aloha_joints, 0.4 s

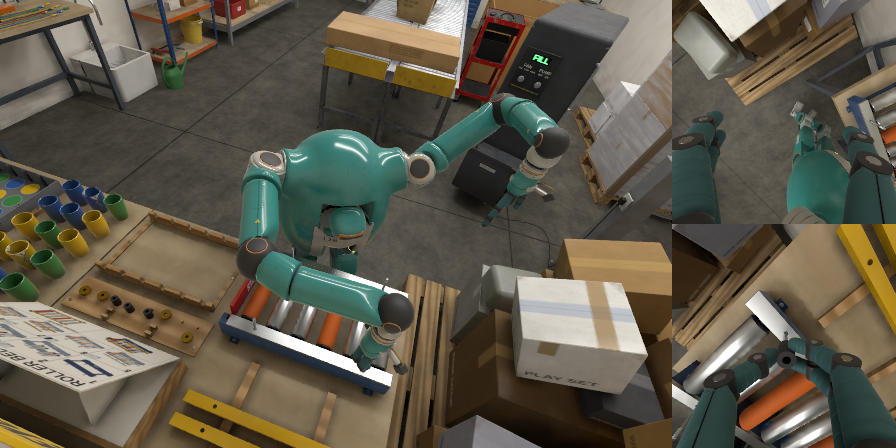R joints 104 32 -71 71 -87 95 -51, 536 -22 157, 1 -1 -100, 38 -92 1, 9, tips 0 -14 145, 12 13 146, -12 13 146. L joints 63 133 -28 117 -47 99 -43, 253 418 337, 0 0 -100, 45 -89 0, 126, tips 0 75 145, 12 -74 147, -12 -74 147. Torso joints 467. Base. Camera 773 -252 930, -64 22 -73, 20 97 12
[1.098, 2.327, -0.493, 2.039, -0.817, 1.730, -0.756, 1.00, 0.000, 0.075, 0.145, 0.012, -0.074, 0.147, -0.012, -0.074, 0.147, 1.809, 0.566, -1.232, 1.244, -1.515, 1.657, -0.898, 0.07, 0.000, -0.014, 0.145, 0.012, 0.013, 0.146, -0.012, 0.013, 0.146, 0.467, 0.000, 0.000, 0.000]

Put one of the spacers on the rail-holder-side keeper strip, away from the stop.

[1.099, 2.328, -0.494, 2.039, -0.817, 1.730, -0.757, 1.00, 0.000, 0.075, 0.145, 0.012, -0.074, 0.147, -0.012, -0.074, 0.147, 1.763, 0.557, -1.253, 1.261, -1.546, 1.611, -0.889, 0.00, 0.000, -0.006, 0.142, 0.012, 0.007, 0.145, -0.012, 0.007, 0.144, 0.467, 0.000, 0.000, 0.000]
